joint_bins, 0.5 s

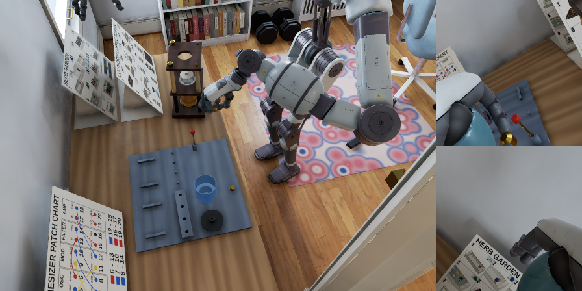R joints 93 45 -71 92 -121 78 -135, 817 -218 463, 0 0 -100, 100 0 0, 119, tips 21 -14 152, 30 130 154, 6 130 155. L joints 38 56 -46 132 26 -78 58, 542 205 213, 5 0 -100, -100 5 -5, 5, tips 24 -40 133, 28 -73 135, 9 -56 79. Torso joints 557. Base. Camera 881 1011 1162, -24 -55 -80, -91 41 -1

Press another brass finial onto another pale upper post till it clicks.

128 128 128 128 128 128 128 255 128 128 128 128 128 128 128 128 128 162 93 122 143 149 88 111 0 128 128 128 128 128 128 128 128 128 128 128 128 128
